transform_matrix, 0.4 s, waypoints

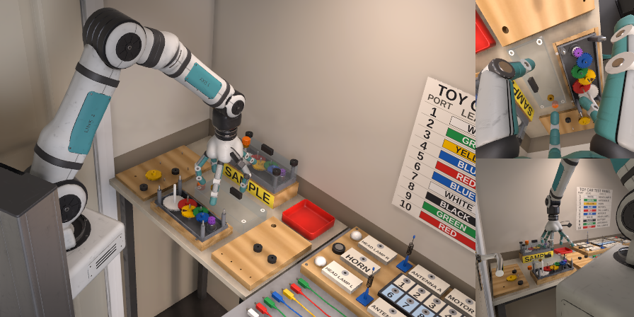R 524 -173 942, 0 0 -100, 5 100 0, 100, tips 0 -63 147, 112 -36 129, 32 45 147, -32 45 147, -111 -36 131. Base. Camera -640 -737 1928, 75 34 -58, 45 -89 7
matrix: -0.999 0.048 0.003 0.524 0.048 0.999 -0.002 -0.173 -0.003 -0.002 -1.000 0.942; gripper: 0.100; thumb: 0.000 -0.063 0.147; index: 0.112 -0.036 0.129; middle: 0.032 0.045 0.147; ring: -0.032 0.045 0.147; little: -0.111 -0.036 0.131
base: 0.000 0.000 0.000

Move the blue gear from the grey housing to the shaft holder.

matrix: -0.996 -0.093 0.002 0.511 -0.093 0.996 -0.002 -0.170 -0.002 -0.003 -1.000 0.939; gripper: 0.067; thumb: 0.000 -0.048 0.147; index: 0.112 -0.036 0.130; middle: 0.021 0.029 0.147; ring: -0.021 0.030 0.147; little: -0.113 -0.037 0.129
